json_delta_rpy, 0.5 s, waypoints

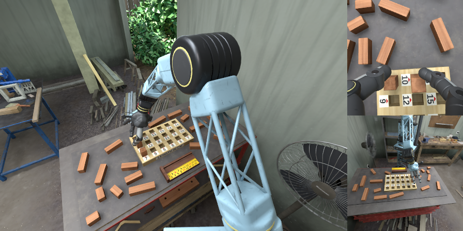R 601 415 165, -25 37 -90, 91 40 -8, 49, tips 0 -37 176, 30 124 158, 0 35 178, -30 123 158. Base. Camera 24 201 823, 76 -1 -65, -2 -100 0

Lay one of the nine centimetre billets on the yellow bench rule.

{"arm": {"position": {"x": -59.7, "y": 36.8, "z": -4.4}, "rotation": {"roll": -26.5, "pitch": -10.2, "yaw": -6.6}, "thumb": {"thumb_x": 0.0, "thumb_y": 0.1, "thumb_z": 0.1}, "index": {"index_x": 0.0, "index_y": 0.1, "index_z": 0.1}, "middle": {"middle_x": 0.0, "middle_y": 0.1, "middle_z": -0.1}, "ring": {"ring_x": 0.0, "ring_y": 1.6, "ring_z": -1.6}}}
